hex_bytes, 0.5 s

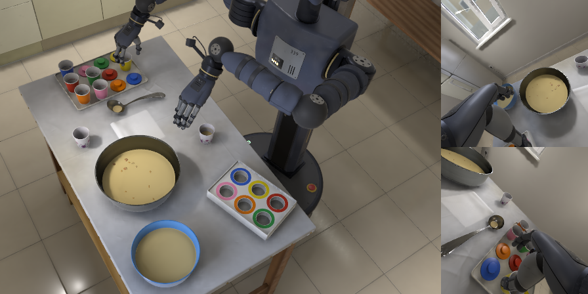R -249 1395 1442, 0 100 0, -70 0 -71, 67, tips 15 6 124, 24 88 125, 6 88 125, -10 40 66, -22 39 60. L -3 1185 1004, 0 100 0, 66 0 75, 96, tips 15 12 123, 21 -106 124, 4 -106 125, -13 -107 122, -28 -104 102. Base. Camera 1522, 6 80 59, 100 -8 0

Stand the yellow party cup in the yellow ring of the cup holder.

52B70992B7FD7FE94E4C1800800800800800800800800800800800800800800800800800800800800800000800800800800800800800800800800800800800800800800800800
